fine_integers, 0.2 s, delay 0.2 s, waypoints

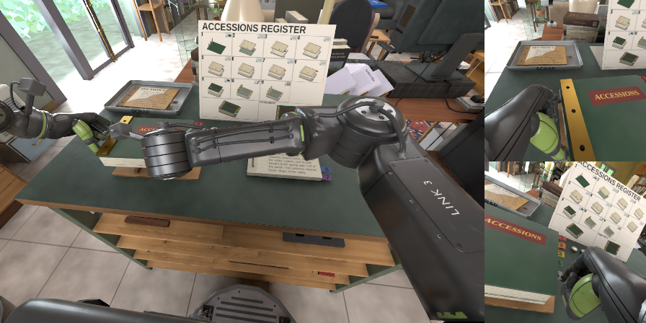R 422 170 57, 21 17 -96, 97 -20 17, 0, tips 21 44 80, 15 59 127, 6 44 75, -10 40 66, -20 34 61. L 438 398 67, 5 -59 -81, -97 -23 11, 56, tips -8 -2 122, 10 -103 124, 6 -44 71, -10 -40 63, -21 -39 57. Base. Head 7 49. Camera 100 14 429, 65 8 -75, 12 -99 0
42218,17050,5700,-23908,-19914,-4246,0,2107,4408,8020,1533,5882,12724,595,4363,7458,-1030,3986,6589,-2048,3431,6082,43846,39760,6677,20752,-15859,5709,5617,-833,-216,12163,1035,-10286,12359,603,-4380,7124,-1016,-4030,6314,-2105,-3945,5728,0,0,0,1204,8517

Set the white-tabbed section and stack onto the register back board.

41876,18370,7483,-23508,-20093,-4602,0,2103,4388,7988,1732,4869,12460,583,4307,7395,-1007,4009,6635,-2023,3425,6077,43950,38137,8247,20237,-16222,6063,5666,1594,291,12528,1513,-9464,12635,601,-4378,7171,-1031,-4067,6320,-2062,-3942,5732,-2,1,0,1202,8516
